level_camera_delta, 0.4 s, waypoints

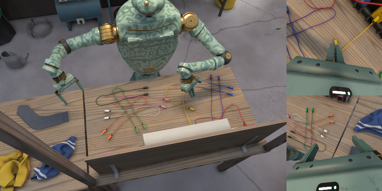R -408 1056 597, 37 86 -36, -69 0 -72, 110. L 305 1184 669, 37 86 -36, -71 1 -70, 5. Base. Camera 1320, -1 87 49, 100 1 0

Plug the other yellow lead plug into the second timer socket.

R500500499 L497526509496492499502 B500500500
